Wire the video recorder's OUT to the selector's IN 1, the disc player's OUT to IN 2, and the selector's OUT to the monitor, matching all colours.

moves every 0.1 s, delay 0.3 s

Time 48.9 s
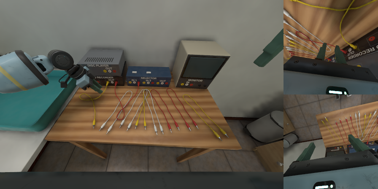C549 R584530295500600500400500501110e631511246 L443596336540591506485500599029e375545270 E500549

L497503468500546500500e505502505
L497502468500546500500e506502506
L496503469500547500500e507502507
L495504470500547500500e506501506
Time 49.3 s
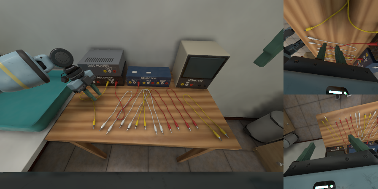C549 R583530295500600500400500501110e631512246 L442597324537591482544500590029e376546271 E500549

L494506470500546500500e505500505
L495508471500546500500
L495510474500542500500
L496512478499536500500
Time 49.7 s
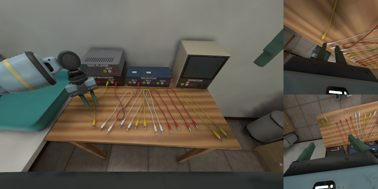C549 R584530295500600500400500501110e631511246 L439599309513591462594500533029e379547273 E500549

L497514483499527500500
L498516489500517499500
L499513495500509499500
L499507498
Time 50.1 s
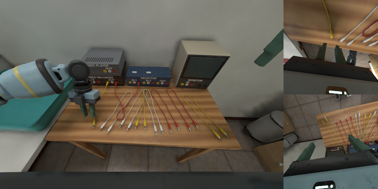C549 R583530295500600500400500501110e631511246 L437604299492591460598500480029e381549275 E500549

hold
hold
hold
L500500501500497500500e500496500
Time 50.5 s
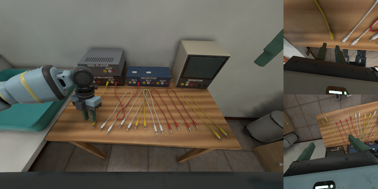C549 R583530295500600500400500501110e631511246 L437607298489591460596500472029e380551274 E500549

L500501501500493501500
L500503502500489501500
L500505502500485500500
L500506502500483500500
L500507502500482500500
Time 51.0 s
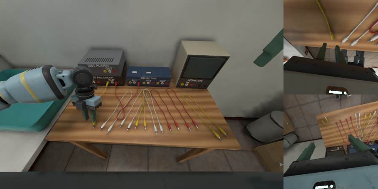C549 R583530295500600501400500501110e631512246 L437608298491591460597500477029e380550274 E500549

L501509503501482500500
L500512502501484500500
L500516502500488500500
L500517501500493500500
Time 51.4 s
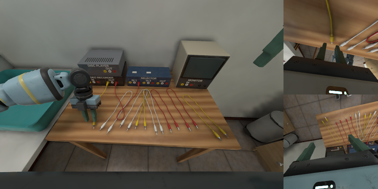C549 R584531295500600500400500501110e632512246 L437611299502591459600500504029e378553271 E500549

L500515500500497500500
L500511500
Le500498501
hold
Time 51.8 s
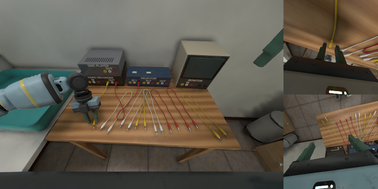C549 R584530295500600500400500501110e632512246 L437616300508591460598500519029e377555270 E500549

hold
hold
L500501500500500500472
hold
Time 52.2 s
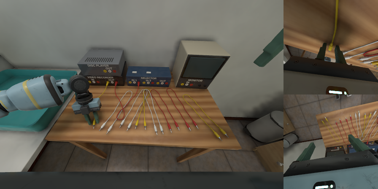C549 R584530295500600501400500501110e631511246 L437619300508591460598500520028e377555270 E500549

hold
hold
L500496501500499500500
L502486502500497500500
